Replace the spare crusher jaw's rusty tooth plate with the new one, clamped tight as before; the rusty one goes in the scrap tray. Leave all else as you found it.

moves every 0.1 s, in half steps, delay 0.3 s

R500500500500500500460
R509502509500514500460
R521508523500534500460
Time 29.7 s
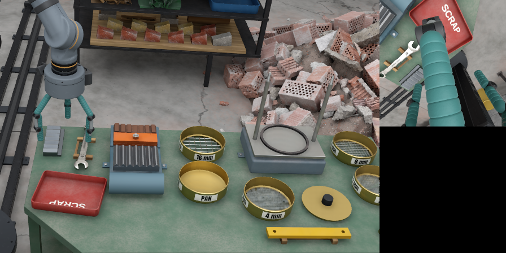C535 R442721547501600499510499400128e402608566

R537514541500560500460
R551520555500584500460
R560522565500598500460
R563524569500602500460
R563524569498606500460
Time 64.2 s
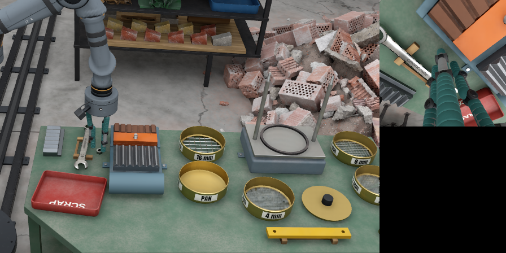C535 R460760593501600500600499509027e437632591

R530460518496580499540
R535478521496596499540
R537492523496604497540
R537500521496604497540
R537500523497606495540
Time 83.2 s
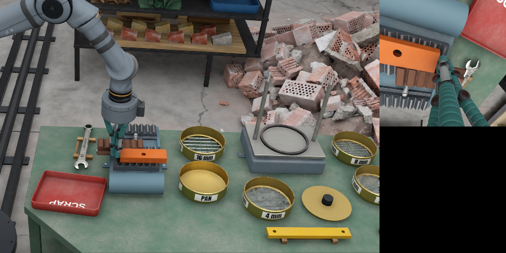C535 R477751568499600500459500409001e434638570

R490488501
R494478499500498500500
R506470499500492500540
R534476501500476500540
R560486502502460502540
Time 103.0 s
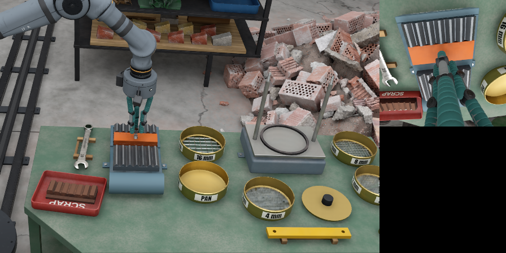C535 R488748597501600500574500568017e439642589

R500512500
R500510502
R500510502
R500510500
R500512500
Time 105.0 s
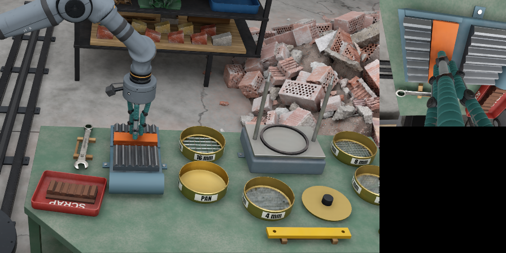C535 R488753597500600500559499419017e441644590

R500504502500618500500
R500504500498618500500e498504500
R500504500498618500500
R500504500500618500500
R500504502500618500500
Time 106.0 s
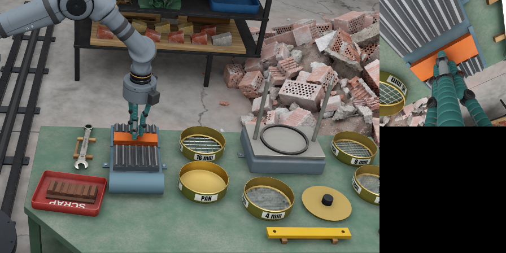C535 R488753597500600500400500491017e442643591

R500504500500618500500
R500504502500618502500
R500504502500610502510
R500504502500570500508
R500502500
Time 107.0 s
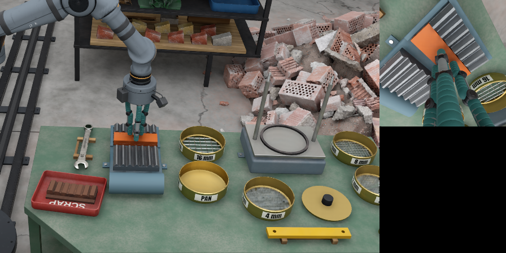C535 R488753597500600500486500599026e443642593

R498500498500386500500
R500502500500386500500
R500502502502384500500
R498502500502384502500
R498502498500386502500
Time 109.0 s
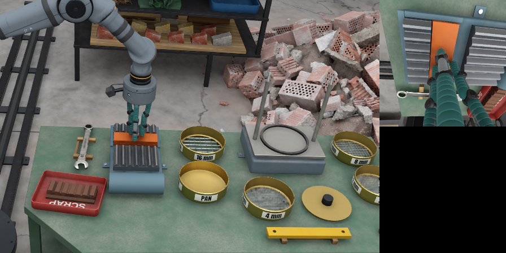C535 R488754598500600500592500461026e441645590

R500500500502394500500e497506494
R502500500502434500500
hold
R500500502500496500500
hold
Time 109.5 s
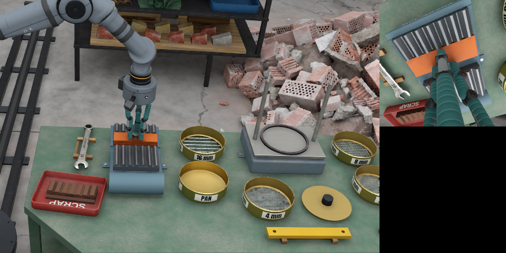C535 R488754597500600500582500558026e441646589

hold
R500500500500502500488
hold
hold
hold
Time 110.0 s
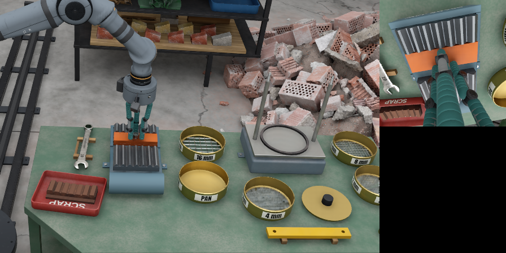C535 R488754597500600500579500562025e441646589

hold
hold
R500500502500508500493
R500500502498548500504
R500500500498590500500
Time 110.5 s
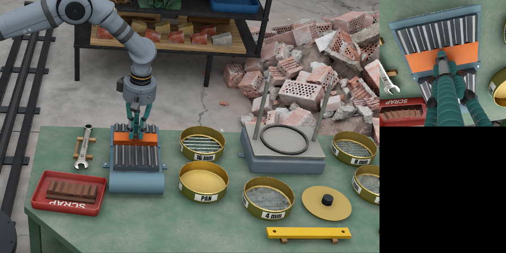C535 R488754597500600500579500561018e441646589

R500500500500610500500
R500500500500616500500
R500500500500616500500
R500500500500614500500
R500500502500616500500e498504498
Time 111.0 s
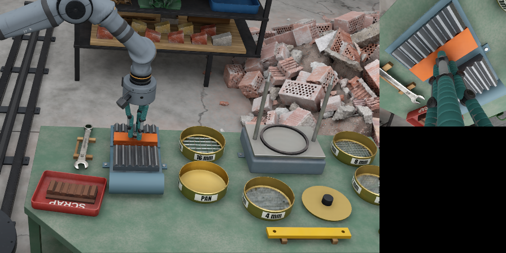C535 R488754597500600500600500498018e441645590

R500500502500614500500
R500500500500616500500
R500500500500616500500
R500500502500614500500
R500500502500614500500
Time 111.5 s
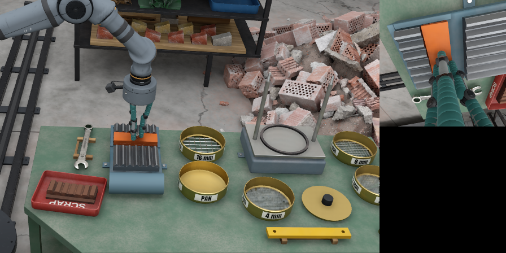C535 R488754597500600500544500410018e441645590

R500500502498616500500
R500500500498616500500
R500500500500614500500
R500498500500614500500
R500498502498614500500e496502499
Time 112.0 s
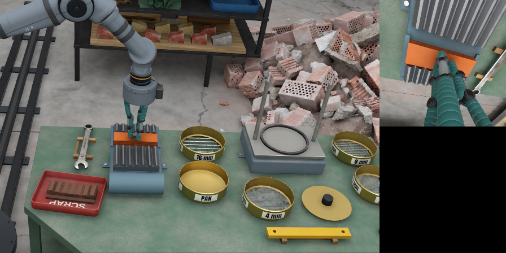C535 R488754597500600499441500420018e442644591

R500498502498616500500
R500498500500614498500
R500498500500614500500
R500498502498614500500
R500498502498616500500
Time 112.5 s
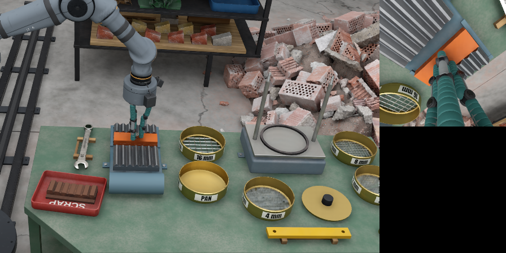C535 R488754597500600500403500526018e442644591

R500498502498616500500
R500498500500606500510
R500498500500566500508
R500500500500524500500
R500502500
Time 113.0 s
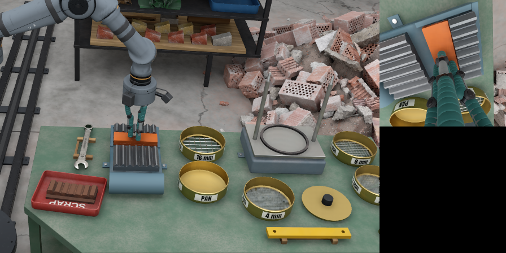C535 R488754597500600500467500594018e443643592

R500502500500492502500
R500500500500450500500
R500500500500408500500
R500500500500388500500
R500500500502386500500
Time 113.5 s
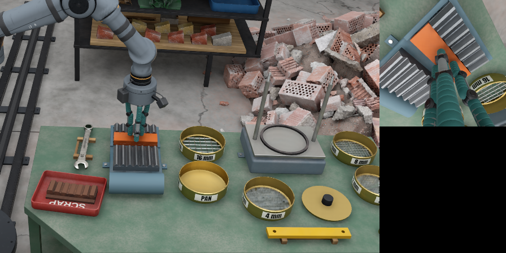C535 R488754598500600500480500598026e443643592

R500500500502386500500
R496500499502384500500
R498498502500384500500
R500498500500384500500
R502500498502384500500e495506491
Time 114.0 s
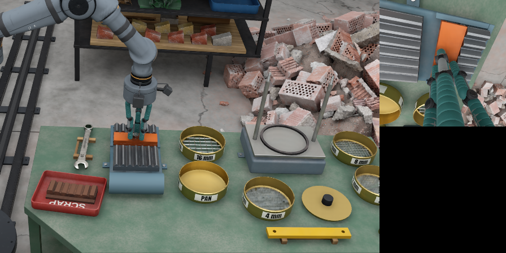C535 R488754597500600500405500531026e443643592

R500500498502386500500
R500500500502386500500
R500500502502384500500
R500500500500384500500
R500500498500386500500
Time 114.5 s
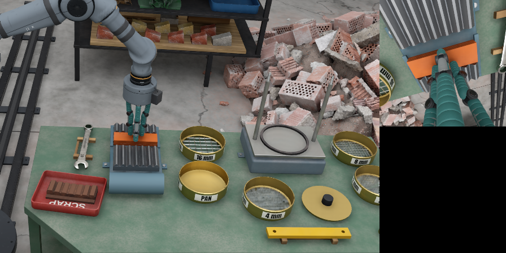C535 R488754597500600500429500430026e442644591

R500500500502384500500
R500500502502384502500
R500500502500386500500
R500500500500384500500e493506495
R498500498502386500500
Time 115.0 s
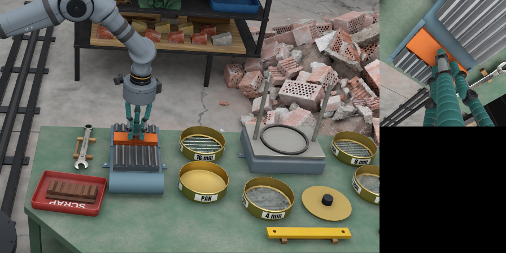C535 R488754597500600500529500404026e442645590

R500500498502386500500
R500500500500386500500
R500500502500384500500
R500500500500384500500
R500500500500392500500
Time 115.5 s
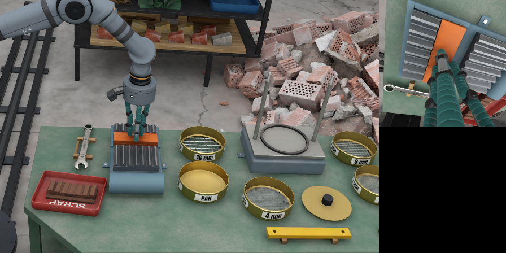C535 R488754597500600500598500482026e441646590

R500500500500432500500
hold
hold
hold
R500500502500500500488
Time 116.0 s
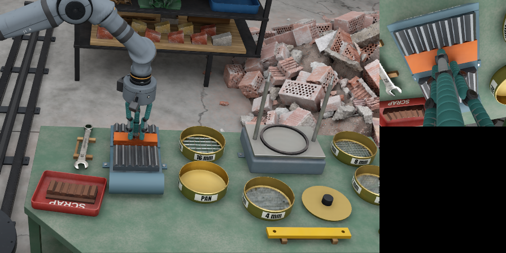C535 R488754597501600500579500562026e441646590

hold
hold
hold
hold
hold
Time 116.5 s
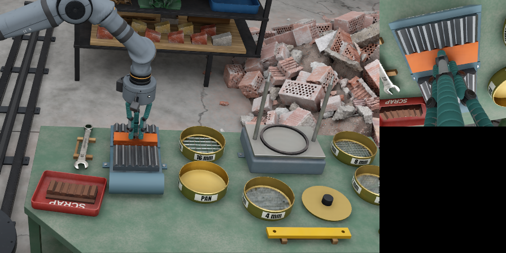C535 R488754597501600500579500562019e441646590

R500498500500508500493
R500498500500548500500
R500498500500592500504
R500498500500612500500
R500498500500614500500e500502498
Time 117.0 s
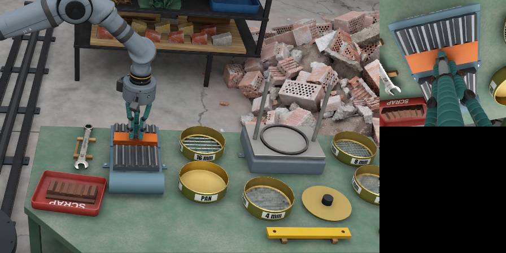C535 R488754597500600500592500540018e441645590

R500498502500614500500
R500498502500616500500
R500498500500616500500
R500498500500614500500
R500498500500614500500
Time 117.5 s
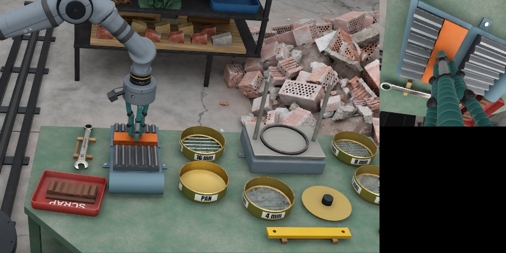C535 R488754597500600500584500446018e441645590

R500498502498614500500
R500498502498616500500e500502502
R500498502500616500500
R500498500500616500500
R500498500498614500500
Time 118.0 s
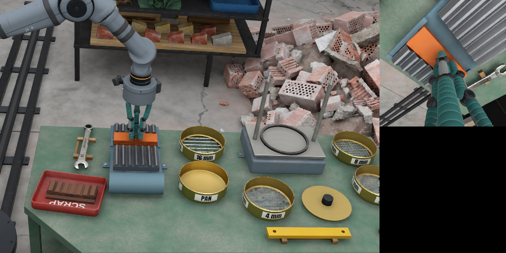C535 R488754597500600499491499400018e442645591

R500498500498614500500
R500498500500614500500
R500498500500614500500
R500498502498616500500
R500498502498616500500
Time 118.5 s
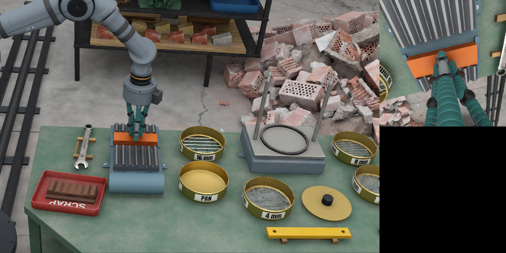C535 R488754597500600500408500461018e442644591

R500498502498616500500e500500502
R500498500498616500500
R500498500500614500500
R500498502500614500500
R500498502498608500510
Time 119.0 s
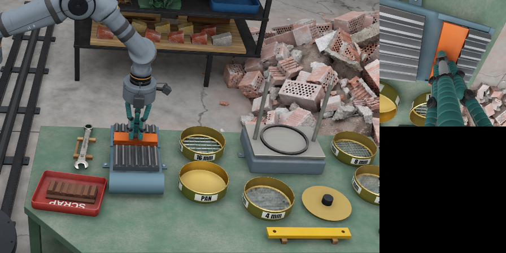C535 R488754597500600500424500565018e443643592

R500498502500568500508
hold
R498500498500502502500
R500502498500492502500
R500502500500452500500
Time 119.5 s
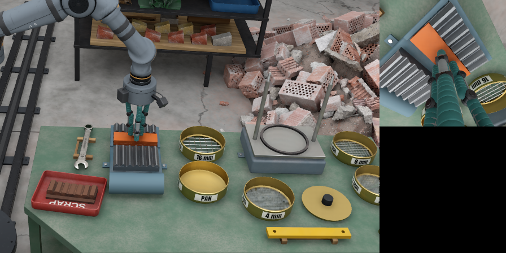C535 R488754598501600500486500599026e443642592

R500500502500408500500
R500498500500388500500
R500500498502384500500
R500500498502384500500
R498500500502386500500
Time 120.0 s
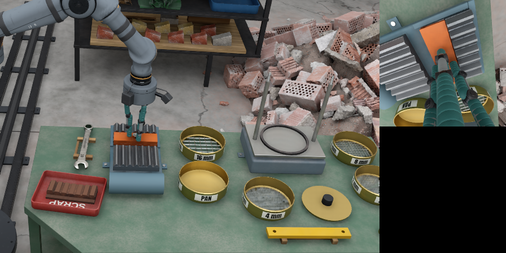C535 R488754598500600500435500576026e443643592

R498500502500384500500e494504497
R500500502500384500500
R500500500502386500500
R500500498502386500500
R500500500502384500500
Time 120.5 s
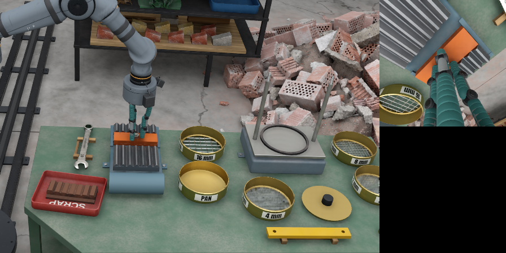C535 R488754598500600499403500476026e442644592

R500500500502386500500
R500500500500386500500
R500500500500384500500e495508495
R500498500502384500500
R498500500502386502500
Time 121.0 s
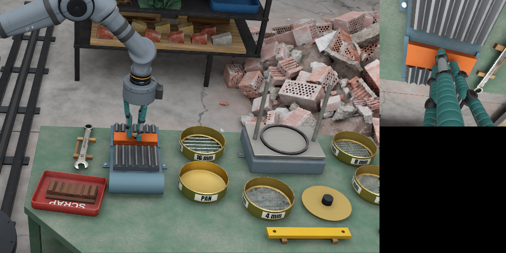C535 R488754598500600500475500403026e442644591

R500500502502386500500
R502500502500384500500
R500500498500384500500
R500500498502386500500
R500500500502386500500
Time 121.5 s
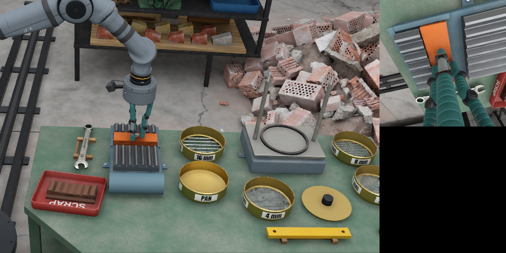C535 R488754598500600500575500434026e441645590

R500500500500384500500
R500500500500384500500
R500500500500394500500
R500500500500434500500
hold
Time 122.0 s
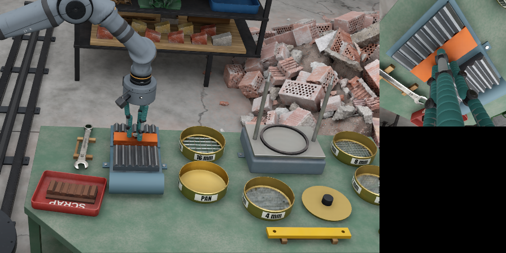C535 R488754598500600500593500536026e441646590

hold
hold
R500500500500500500488
hold
hold
hold
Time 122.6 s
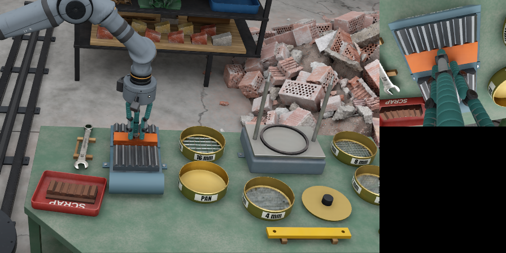C535 R488754598500600500579500561026e441646590

hold
hold
R500498500500500500493
hold
R500498500500526500504
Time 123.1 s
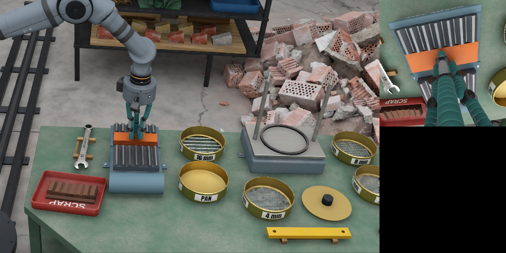C535 R488754597500600500579500561018e441646590

R500498500500572500500e500504498
R500498502500604500500
R500498502500614500500
R500498502500616500500
R500498500500616500500
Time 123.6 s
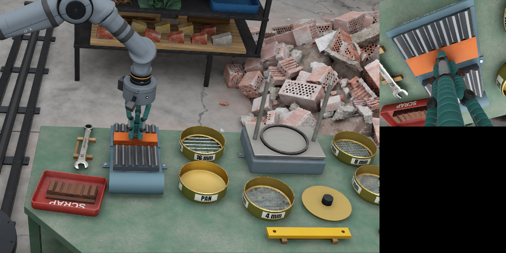C535 R488754597500600500595500530018e441646590

R500498500498614500500
R500498502498614500500e500502502
R500498502500616500500
R500498500500616500500
R500498500500614500500
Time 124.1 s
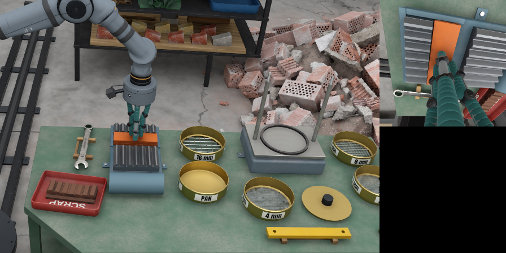C535 R488754597500600500571500429018e441645590

R500498500498614500500
R500498502498614500500
R500498502498616500500
R500498500498616500500
R500498500498614500500e500500500
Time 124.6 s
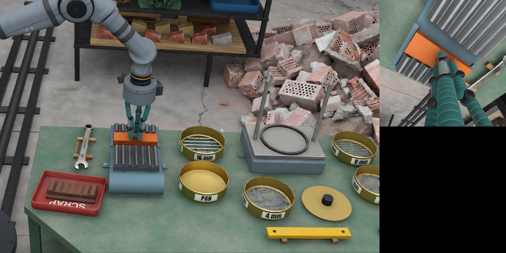C535 R488754597500600500470500405018e442645591

R500498500498616498500
R500498500498616498500
R500498502500614500500
R500498502500614500500
R500498502498616500500
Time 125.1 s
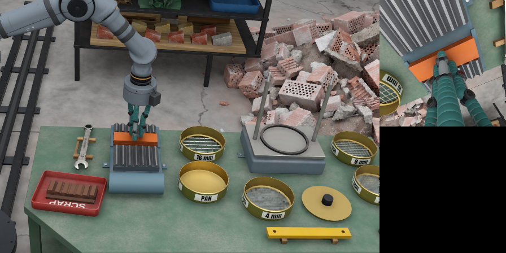C535 R488754597500600500401500483018e442644591

R500498502498616500500
R500498500500616500500
R500498500500616500500e500502498
R500498502500590502510
R500498502500542500508
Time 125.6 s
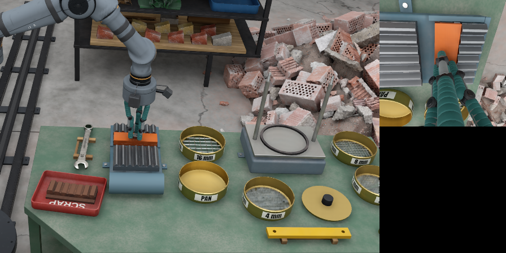C535 R488754597500600500439501579018e443642592

R500500500500510500500
hold
R500500498500474500500
R500500500500428500500
R500500500500394500500
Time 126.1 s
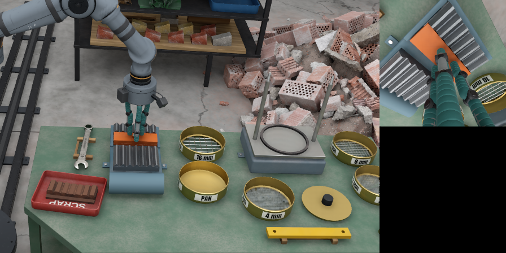C535 R488754598500600500487500599028e443643592

R500500500502386500500
R500500500502384500500
R500500500500384500500
R498500502500386500500
R498500502502384500500
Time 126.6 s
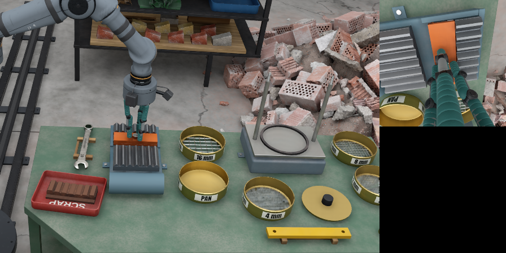C535 R488754597500600500420500560026e443643592

R498500500502384500500
R500500498500386500500
R502500498500386500500
R500500500502384502500e497508494
R500500500502386502500
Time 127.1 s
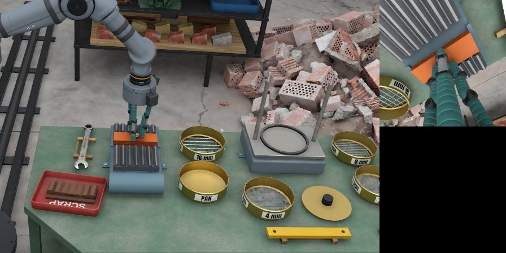C535 R488754598500600500410500456026e442644591

R500500500502386500500
R500500500502386500500
R500500500500384500500
R498502502500384500500
R500500502502384500500
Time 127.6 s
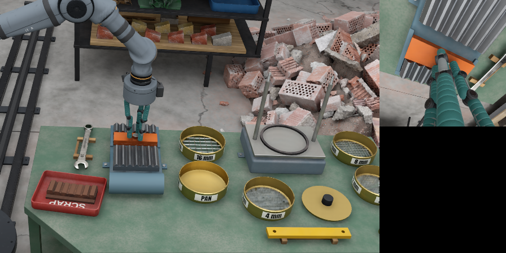C535 R488754597500600500497500400026e442645590

R500500500502384500500
R500500498500386500500
R500500498500386500500e497508495
R500500500502384500500
R500500500502384500500
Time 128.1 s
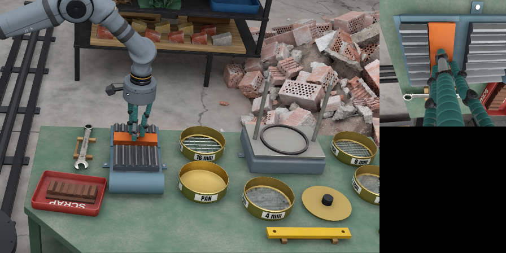C535 R488754598500600500587500451026e441645590

R500500502500384500500
R500500502500412500500
R500500502500458500500
hold
R500500500
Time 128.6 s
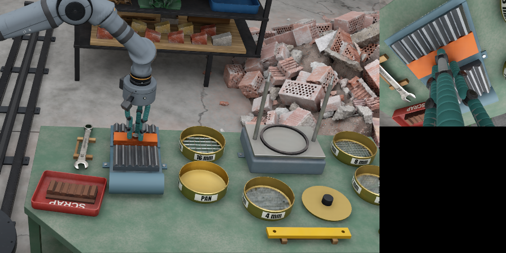C535 R488754597500600500585500553026e441646590

hold
R500500500500500500485
hold
hold
hold
hold
